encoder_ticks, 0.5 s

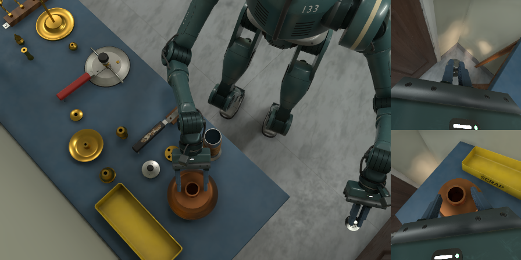R joints 48 11 -37 81 -152 66 11, 657 -46 900, 67 33 -66, 45 -90 0, 69. L joints 16 37 5 107 -154 77 18, 545 434 896, 71 16 -68, 23 -97 1, 12. Torso joints 348. Base. Camera 839 60 2047, -29 -14 -95, -43 91 -1
2595,2177,1622,2975,322,2804,2177,69,2225,2474,2109,3263,299,2927,2250,12,348,0,0,2048

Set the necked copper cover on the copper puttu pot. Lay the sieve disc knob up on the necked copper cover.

2591,2262,1691,3085,340,2905,2208,70,2317,2413,1971,3283,292,2956,2244,0,349,0,0,2048
